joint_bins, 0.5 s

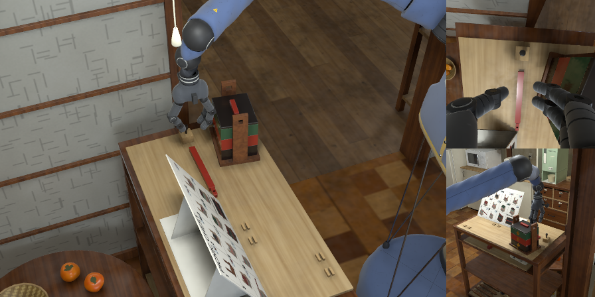R joints 114 26 -126 84 -67 24 -49, 891 -215 149, 0 0 -100, -97 -25 0, 44, tips 0 -34 176, 15 32 178, -15 33 178. Torso joints 641. Base. Camera 951 1257 1478, -8 -71 -70, -99 12 -1

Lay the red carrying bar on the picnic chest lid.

118 128 128 127 134 120 129 55 128 133 128 128 124 128 128 124 128 128 128 128 128
